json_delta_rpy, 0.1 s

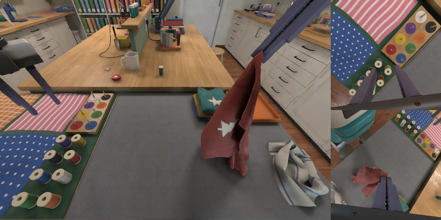R 395 -189 1162, -4 42 -91, 82 53 21, 3. L 423 368 1000, 0 0 -100, 77 -64 0, 49. Base. Head 0 46. Camera 151 0 1257, 70 0 -72, 0 -100 0

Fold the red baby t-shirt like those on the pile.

{"right": {"position": {"x": 2.5, "y": 10.5, "z": 12.4}, "rotation": {"roll": 2.1, "pitch": 1.2, "yaw": -2.8}, "grip": 0.00}}
